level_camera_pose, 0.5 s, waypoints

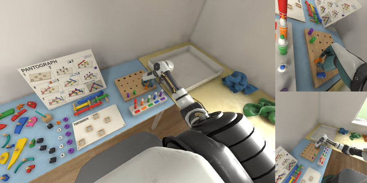R 73 643 503, 0 100 0, -98 0 19, 7, tips 15 32 125, 15 63 126, 6 44 74, -9 40 66, -22 39 59. Base. Head -29 54. Camera 702, 1 82 57, 100 -1 0
R518661376500600500402500519007t500500500i500500500m500500500r500500500l500500500 B500500500 E500500

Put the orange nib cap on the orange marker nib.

R518657376500600500401500517000t501512496i502488497m500500497r500500497l501500497
